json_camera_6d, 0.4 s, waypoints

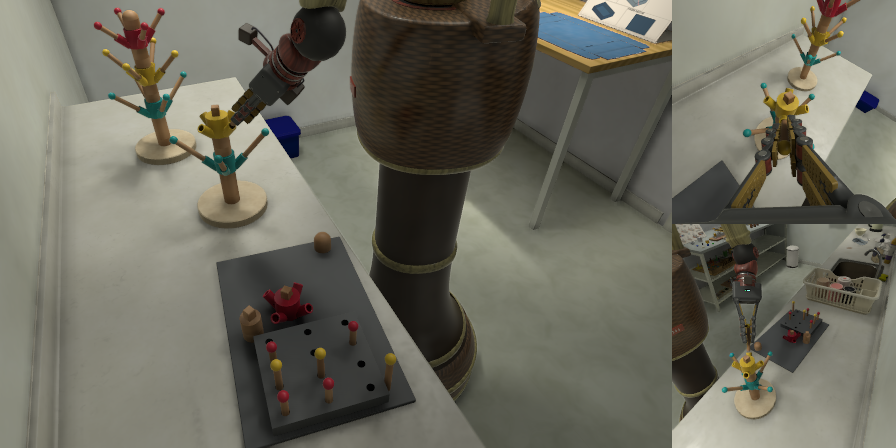R -186 -216 915, -58 26 77, 42 -72 56, 10. Base. Camera 697, -1 -76 -65
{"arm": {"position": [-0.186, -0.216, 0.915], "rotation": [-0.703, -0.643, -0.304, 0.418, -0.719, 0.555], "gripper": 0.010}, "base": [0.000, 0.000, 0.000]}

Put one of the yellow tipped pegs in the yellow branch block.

{"arm": {"position": [-0.190, -0.211, 0.925], "rotation": [-0.809, -0.292, -0.510, 0.097, -0.922, 0.374], "gripper": 0.000}, "base": [0.000, 0.000, 0.000]}
